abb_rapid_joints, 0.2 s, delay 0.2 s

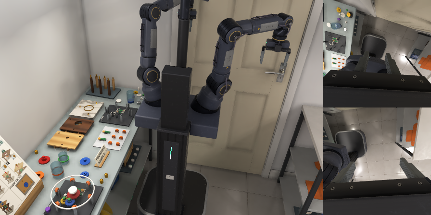R joints 47 -23 -5 94 -14 93 -55, 150 -470 509, 0 0 -100, 0 -100 0, 110. L joints -50 23 -17 67 -10 102 45, 405 45 558, 0 0 -100, 21 -98 0, 40. Torso joints 582. Base. Camera -1380 -196 1165, 81 18 -56, 22 -97 2
T_ROB_R: MoveAbsJ [47.3,-23.3,-4.8,94.4,-14.1,92.8,-54.7], vmax, fine, tool0;
T_ROB_R: g_MoveTo 110.0;
T_ROB_L: MoveAbsJ [-49.8,23.4,-16.8,67.0,-10.2,101.6,44.6], vmax, fine, tool0;
T_ROB_L: g_MoveTo 39.7;
Set_torso [581.5];
Set_base [0.0,0.0,0.0];

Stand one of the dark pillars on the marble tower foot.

T_ROB_R: MoveAbsJ [47.3,-23.4,-4.9,94.4,-14.1,92.8,-54.7], vmax, fine, tool0;
T_ROB_L: MoveAbsJ [-45.9,13.1,-23.3,84.6,-13.2,91.4,57.9], vmax, fine, tool0;
Set_base [0.1,-0.1,0.0];
